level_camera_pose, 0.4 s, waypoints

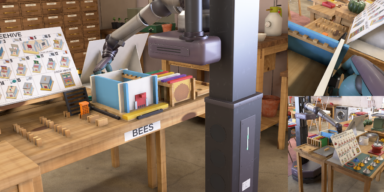R -195 417 1657, 23 94 -26, -76 0 -65, 10, tips 16 28 125, 16 62 126, 7 45 62, -10 43 56, -22 41 51. Base. Camera 501, -1 28 96, 100 5 0
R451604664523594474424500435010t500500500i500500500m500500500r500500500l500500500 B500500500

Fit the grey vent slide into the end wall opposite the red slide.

R451603664523594473424500435028t500488500i500515499m500499504r500499504l500499503 B500501500
